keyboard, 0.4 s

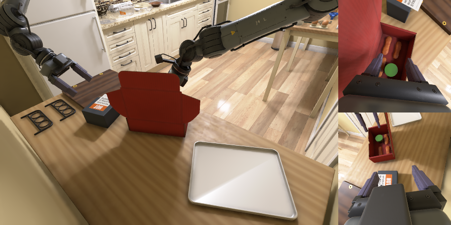R -349 347 597, 68 72 -15, -22 0 -98, 94. L -47 424 623, -53 84 6, 12 0 99, 64. Base. Camera 1430, -4 64 77, 100 6 0

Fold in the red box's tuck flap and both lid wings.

R> d14 f1 s3 x40 L> a47 r78 w4 k1 q7 j4 x64
